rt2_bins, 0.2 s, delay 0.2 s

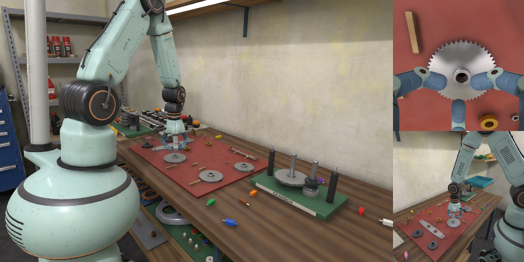R 344 24 848, 0 0 -100, 71 71 0, 32, tips 0 -24 133, 21 12 132, -21 12 133. Base. Camera -362 -630 1246, 76 58 -30, 61 -79 1

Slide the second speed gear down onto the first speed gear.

0 128 128 128 128 128 128 198 128 128 128 128 128 128 128 128 128 128 128 128
